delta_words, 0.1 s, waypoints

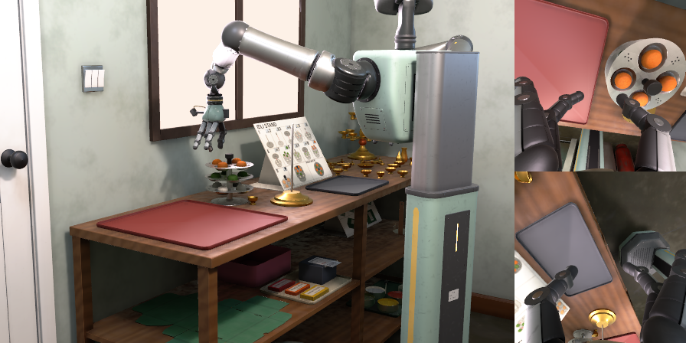R 514 330 2612, 1 100 0, 59 -1 -81, 69, tips 0 -44 145, 23 102 129, 0 43 146, -23 100 131. L -147 307 2272, 1 100 1, 45 -1 89, 49, tips 0 34 145, 23 -98 133, 0 -33 147, -23 -100 131. Base. Camera 532, 0 17 98, 100 0 0

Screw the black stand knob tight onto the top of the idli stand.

R down 1 away 1 tipaway 0 open 1t500500500i500500500m500499500r500503497 L left 30 down 1 near 68 tipaway 0 open 1t500500500i500496496r500499499 B500500500
